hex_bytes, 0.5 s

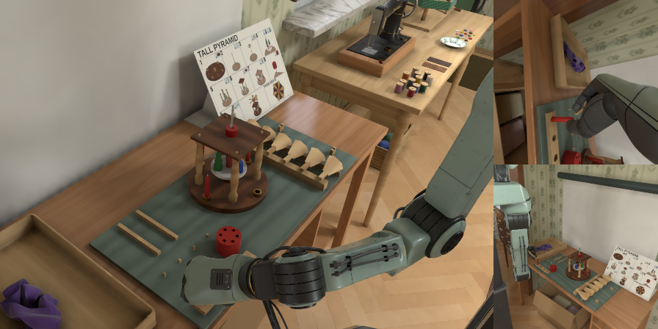R -22 719 501, -8 82 57, -100 -6 -6, 12, tips 19 34 149, 21 79 150, 8 52 89, -14 49 80. Base. Camera 821, 5 62 78, 100 -8 0

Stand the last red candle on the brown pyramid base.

7FA80B9977F080B7FAEED7FF8348007FC7D1800800800800800800800800800800
